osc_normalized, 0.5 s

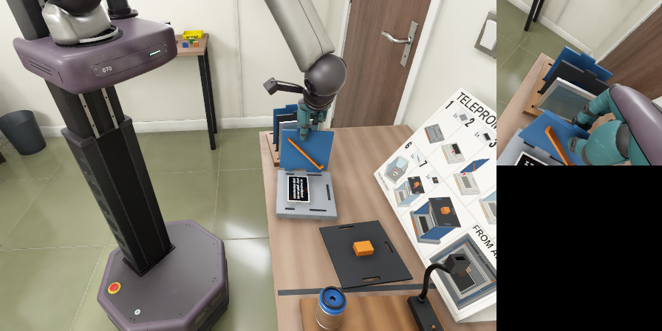R 448 282 155, -2 -2 -100, -54 84 0, 0, tips 15 38 124, 22 53 125, 9 53 124, -9 40 61, -20 38 55. Base. Camera 767 -311 592, -51 59 -63, 78 63 -4

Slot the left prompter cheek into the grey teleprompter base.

[0.003, 0.007, -0.072, 0.017, -0.031, -0.017, 0.99, 0.000, 0.000, 0.000, 0.000, 0.000, 0.000, 0.000, 0.000, 0.000, 0.000, 0.000, 0.000, 0.000, 0.000, 0.000, 0.000, 0.000, 0.000]
